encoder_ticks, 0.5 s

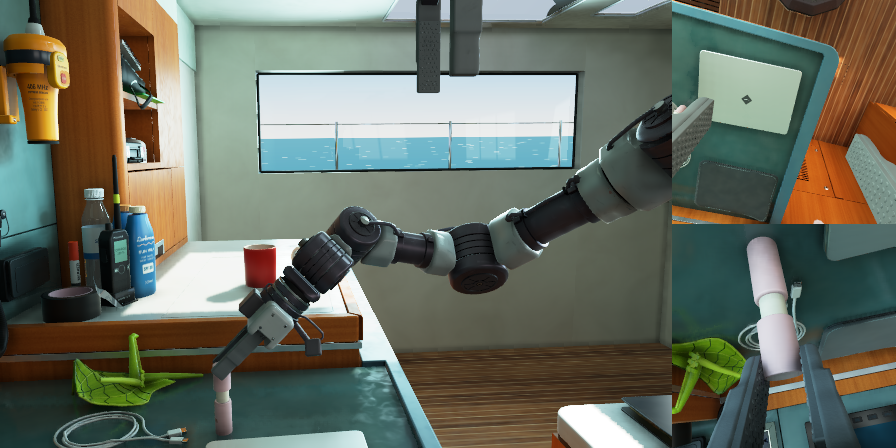R joints 41 40 -26 83 -51 -42 73, 703 -329 933, 71 6 -70, -9 100 0, 24. L joints 161 -10 -137 81 -26 76 -162, 443 -52 1324, 0 0 -100, 0 100 0, 104. Torso joints 767. Camera 580 430 1248, -8 -99 -13, -100 8 -1
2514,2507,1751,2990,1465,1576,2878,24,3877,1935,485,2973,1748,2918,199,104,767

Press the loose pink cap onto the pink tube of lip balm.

2486,2499,1734,2961,1539,1597,2825,0,3874,1932,483,2969,1749,2920,198,104,767
